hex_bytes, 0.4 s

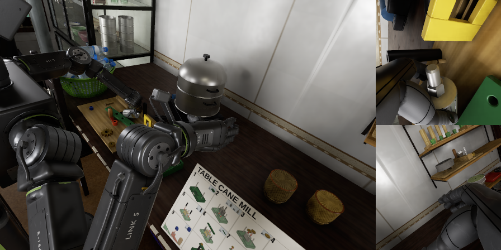R 91 257 377, 17 33 93, 98 -10 -14, 81, tips 13 -10 103, 18 89 104, 3 90 105, -11 90 102, -24 88 86. L -237 703 992, -57 79 21, -59 -21 -78, 42, tips 16 -13 105, 22 -66 105, 6 -70 106, -8 -36 47, -18 -35 43. Base. Camera 752, 8 59 80, 99 -14 0

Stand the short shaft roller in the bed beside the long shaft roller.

8008008008008008000008008008008008008008008008008008008008008008007B5822782800800800A9F7F08047F38008008007F780D7F1800800800800800800800800800
